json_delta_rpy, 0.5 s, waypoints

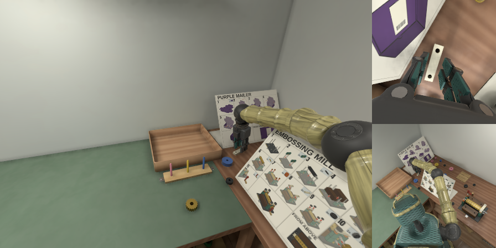R 940 200 40, 16 -6 -99, -41 -91 -1, 35. Base. Camera 127 50 597, 74 48 -47, 55 -84 0

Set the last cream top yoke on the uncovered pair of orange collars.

{"arm": {"position": {"x": -1.3, "y": 0.8, "z": -18.9}, "rotation": {"roll": -0.1, "pitch": 0.0, "yaw": 0.1}}, "base": {"forward": 0.3, "left": 0.0, "turn_left": 0.0}}
